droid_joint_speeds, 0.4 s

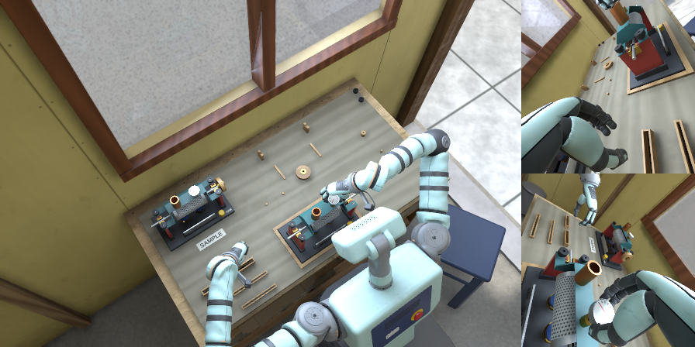R joints 121 69 -51 129 129 -95 77, 414 -54 214, 0 0 -100, 68 73 0, 29, tips 12 18 104, 21 60 105, 6 60 105. L joints 101 119 -65 128 145 -67 -1, 440 292 134, 0 0 -100, -62 79 0, 29, tips 13 -19 104, 20 -60 106, 6 -60 106. Torso joints 87. Base. Camera 45 435 1609, 37 -22 -90, -55 -83 -3

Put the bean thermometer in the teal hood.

[-0.04, 0.02, -0.01, 0.07, -0.06, 0.04, 0.06, 0.82, 0.000, 0.000, 0.000, 0.000, 0.000, 0.000, 0.000, 0.000, 0.000, 0.00, 0.00, 0.00, 0.00, 0.00, 0.00, 0.00, 0.64, 0.000, 0.000, 0.000, 0.000, 0.000, 0.000, 0.000, 0.000, 0.000, 0.000, 0.000, 0.000, 0.000]
